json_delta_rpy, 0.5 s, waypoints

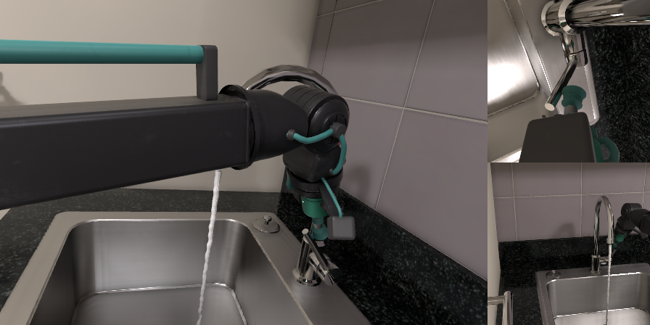R 309 -955 1036, 20 -39 -90, 0 -92 40, 40. Camera -46 -694 1243, 91 -33 -26, -30 -94 15

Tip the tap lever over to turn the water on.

{"arm": {"position": {"x": 1.4, "y": 8.1, "z": 23.2}, "rotation": {"roll": 0.3, "pitch": 0.1, "yaw": 0.2}}}
